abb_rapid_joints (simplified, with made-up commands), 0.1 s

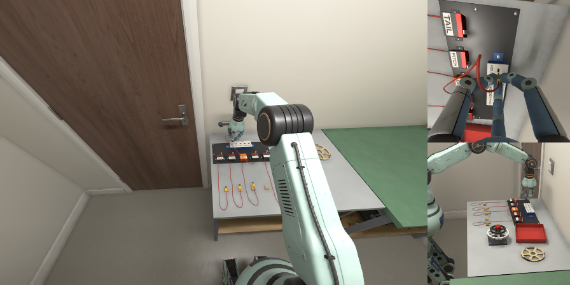R joints -3 50 60 4 62 27, 637 52 75, 0 6 -100, 90 -42 -2, 4, tips 0 -10 146, 9 5 146, -9 4 146. Torso joints 287. Base. Camera 51 205 688, 67 -4 -74, -6 -100 0
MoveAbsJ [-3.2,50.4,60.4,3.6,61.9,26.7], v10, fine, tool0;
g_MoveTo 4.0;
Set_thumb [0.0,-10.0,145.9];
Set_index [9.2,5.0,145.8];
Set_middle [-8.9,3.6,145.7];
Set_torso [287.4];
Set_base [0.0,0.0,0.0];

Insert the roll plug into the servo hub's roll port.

MoveAbsJ [-3.8,51.4,60.3,2.0,61.1,27.4], v80, fine, tool0;
g_MoveTo 0.0;
Set_thumb [0.0,-2.3,142.2];
Set_index [5.4,-0.3,142.8];
Set_middle [-7.1,0.7,144.4];
Set_base [-0.2,0.1,0.0];
